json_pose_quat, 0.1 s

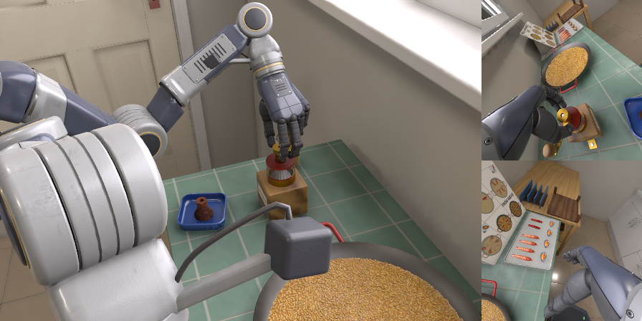R 458 -257 279, 25 18 -95, -2 -98 -19, 96, tips 15 -12 123, 21 106 124, 4 106 125, -13 107 122, -28 104 102. L 536 351 151, -1 0 -100, -41 91 0, 36, tips 19 -23 124, 24 -73 126, 6 -74 125, -10 -40 61, -22 -40 55. Base. Camera 481 -352 633, -3 81 -58, 100 -3 -8
{"right": {"position": [0.458, -0.257, 0.279], "rotation": [0.094, -0.987, 0.021, -0.127], "gripper": 0.096, "thumb": [0.015, -0.012, 0.123], "index": [0.021, 0.106, 0.124], "middle": [0.004, 0.106, 0.125], "ring": [-0.013, 0.107, 0.122], "little": [-0.028, 0.104, 0.102]}, "left": {"position": [0.536, 0.351, 0.151], "rotation": [0.003, 0.211, -0.977, 0.001], "gripper": 0.036, "thumb": [0.019, -0.023, 0.124], "index": [0.024, -0.073, 0.126], "middle": [0.006, -0.074, 0.125], "ring": [-0.010, -0.040, 0.061], "little": [-0.022, -0.040, 0.055]}, "base": [0.000, 0.000, 0.000]}

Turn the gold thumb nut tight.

{"right": {"position": [0.459, -0.256, 0.279], "rotation": [0.095, -0.987, 0.021, -0.128]}, "left": {"gripper": 0.038, "thumb": [0.016, -0.020, 0.124], "index": [0.024, -0.075, 0.125], "ring": [-0.010, -0.040, 0.063], "little": [-0.021, -0.039, 0.059]}}
